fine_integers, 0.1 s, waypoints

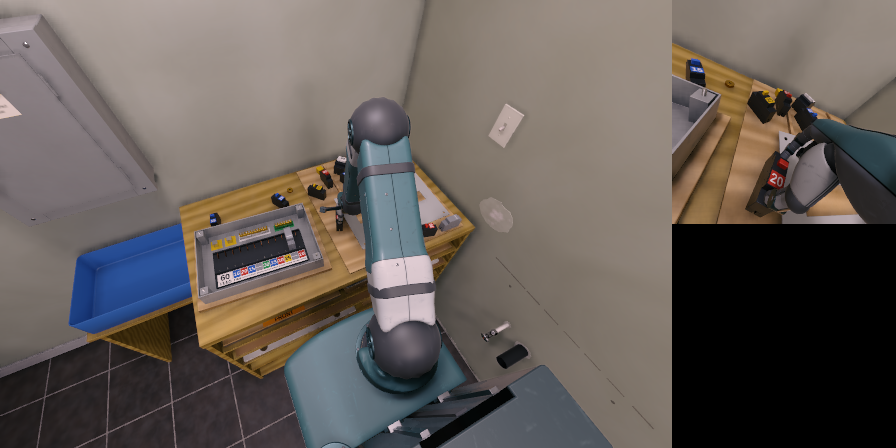R 576 -129 68, 7 13 -99, 88 -47 0, 29, tips 11 16 124, 16 77 125, 7 44 64. Base. Head -24 54. Camera 7 143 870, 54 -24 -81, -41 -91 0
57559,-12939,6820,-26178,-15783,-1958,2903,1065,1625,12426,1576,7657,12538,666,4399,6392,0,0,0,-4262,9405

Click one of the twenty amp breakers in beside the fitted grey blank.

57467,-12837,6815,-26177,-15817,-1989,3125,1018,1469,12424,1566,7748,12529,665,4443,6332,-11,0,2,-4245,9403
